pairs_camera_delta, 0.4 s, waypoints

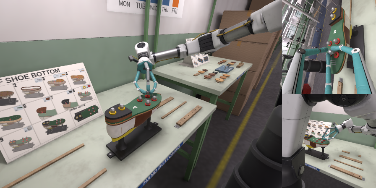R 30 -13 640, 7 79 -61, -9 61 78, 12, tips 0 -10 198, 13 6 198, -12 4 199. Base. Camera 482, 5 -89 -45

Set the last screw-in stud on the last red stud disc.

position x=+0 y=+3 z=+2 rotation rx=+0.1 ry=+0.1 rz=+0.0 grip=-12 thumb thumb_x=+0 thumb_y=+0 thumb_z=+0 index index_x=-5 index_y=-1 index_z=-1 middle middle_x=+5 middle_y=+0 middle_z=-1 | base forward=+0 left=+0 turn_left=+0.0
